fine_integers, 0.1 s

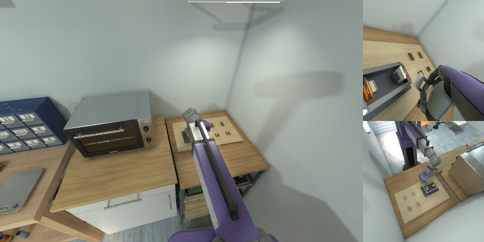R 670 -38 115, -12 -7 -99, 49 -87 0, 0, tips 17 39 104, 20 53 102, 7 33 70, -8 29 65, -17 30 57. Base. Camera 40 164 787, 75 -6 -66, -8 -100 0
67040,-3779,11480,29999,7801,-2005,0,1726,3879,10425,1978,5281,10220,664,3285,7030,-758,2880,6470,-1652,3050,5659,0,0,0

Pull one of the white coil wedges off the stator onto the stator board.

67542,-4987,11479,29177,10147,-1956,0,1814,4520,10038,2102,4899,9981,658,3242,7098,-785,2913,6345,-1600,3058,5793,27,-3,0
